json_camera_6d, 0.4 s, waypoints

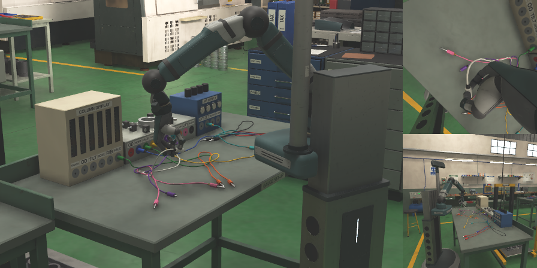R -65 56 1980, 73 69 -2, -57 61 55, 2, tips 19 34 107, 18 57 108, 7 45 62. Base. Camera 767, 0 -96 -28
{"arm": {"position": [-0.065, 0.056, 1.980], "rotation": [-0.393, 0.391, -0.832, -0.565, 0.611, 0.554], "gripper": 0.002, "thumb": [0.019, 0.034, 0.107], "index": [0.018, 0.057, 0.108], "middle": [0.007, 0.045, 0.062]}, "base": [0.000, 0.000, 0.000]}

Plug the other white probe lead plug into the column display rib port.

{"arm": {"position": [-0.093, 0.051, 1.995], "rotation": [0.078, 0.279, -0.957, -0.794, 0.598, 0.110], "gripper": 0.000, "thumb": [0.020, 0.055, 0.091], "index": [0.024, 0.034, 0.089], "middle": [0.007, 0.045, 0.063]}, "base": [0.001, 0.000, 0.000]}
